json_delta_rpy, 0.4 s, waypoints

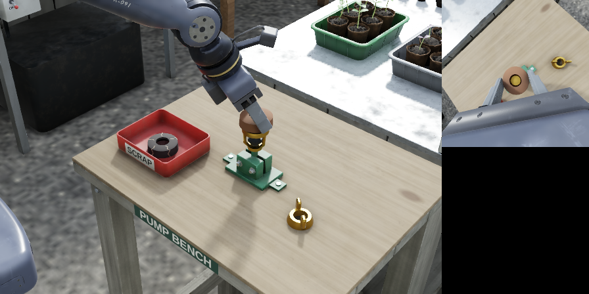R 559 -165 128, 46 -16 -88, -33 -95 0, 54. Camera -41 -776 711, 52 61 -61, 76 -65 0

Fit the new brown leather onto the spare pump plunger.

{"arm": {"position": {"x": -0.4, "y": 0.0, "z": -18.3}, "grip": 0.46}}
